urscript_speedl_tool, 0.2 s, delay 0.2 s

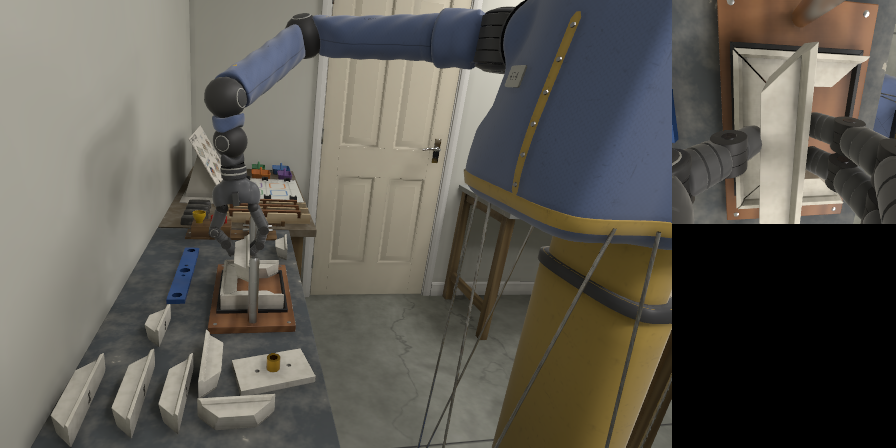R -196 424 994, 12 99 2, 98 -12 18, 28, tips 0 -26 176, 15 24 177, -15 25 178. Camera 551, 3 33 94, 100 -9 0

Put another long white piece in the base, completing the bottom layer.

speedl(in_tool([-0.028, 0.102, 0.046, 0.00, 0.00, 0.00]), a=5)
rq_move(232)
set_thumb([0.000, 0.000, 0.000])
set_index([0.000, 0.000, 0.000])
set_middle([0.000, 0.000, 0.000])
